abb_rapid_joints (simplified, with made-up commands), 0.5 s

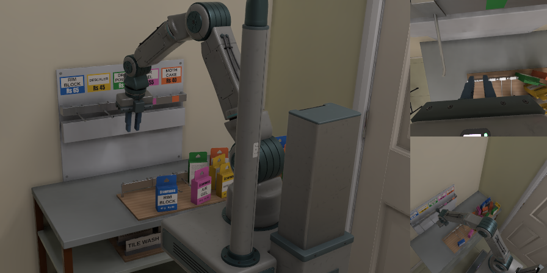R joints -4 28 4 98 -7 43 17, 618 64 230, 20 -2 -98, -9 -100 0, 20. Torso joints 532. Base. Camera -882 835 818, 76 -54 -34, -57 -82 3
MoveAbsJ [-4.4,27.8,4.1,97.7,-6.5,43.4,17.2], v10, fine, tool0;
g_MoveTo 19.8;
Set_torso [532.4];
Set_base [0.0,0.0,0.0];

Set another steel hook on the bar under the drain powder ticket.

MoveAbsJ [-1.0,30.1,2.3,117.6,-7.7,20.9,14.9], v300, fine, tool0;
